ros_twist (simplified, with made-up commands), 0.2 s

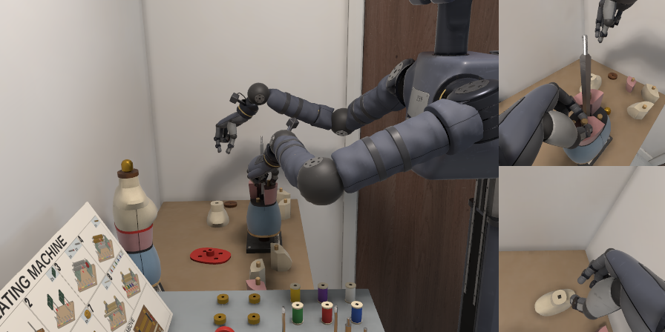R 619 -431 261, 15 21 -97, 82 -58 0, 10, tips 15 29 124, 15 65 126, 6 43 74, -10 40 66, -22 39 60. L 472 -209 217, -25 -49 -84, -89 46 -1, 0, tips 17 -36 124, 16 -58 125, 6 -45 63, -10 -43 56, -22 -42 51. Base. Camera 488 1152 680, 3 -96 -29, -100 -2 -3

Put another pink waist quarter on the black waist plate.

right_twist: {linear: {x: 0.000, y: 0.000, z: 0.000}, angular: {x: 0.00, y: 0.00, z: 0.00}}
right_gripper: {position: 0.010}
right_thumb: {thumb_x: 0.000, thumb_y: 0.000, thumb_z: 0.000}
right_index: {index_x: 0.000, index_y: 0.000, index_z: 0.000}
right_middle: {middle_x: 0.000, middle_y: 0.000, middle_z: 0.000}
right_ring: {ring_x: 0.000, ring_y: 0.000, ring_z: 0.000}
right_little: {little_x: 0.000, little_y: 0.000, little_z: 0.000}
left_twist: {linear: {x: 0.000, y: 0.000, z: 0.000}, angular: {x: 0.00, y: 0.00, z: 0.00}}
left_gripper: {position: 0.000}
left_thumb: {thumb_x: -0.002, thumb_y: 0.035, thumb_z: 0.011}
left_index: {index_x: -0.005, index_y: -0.028, index_z: 0.009}
left_middle: {middle_x: 0.000, middle_y: 0.000, middle_z: 0.000}
left_ring: {ring_x: 0.000, ring_y: 0.000, ring_z: 0.000}
left_little: {little_x: 0.000, little_y: 0.000, little_z: 0.000}
cmd_vel: {linear: {x: 0.000, y: 0.000}, angular: {z: 0.00}}
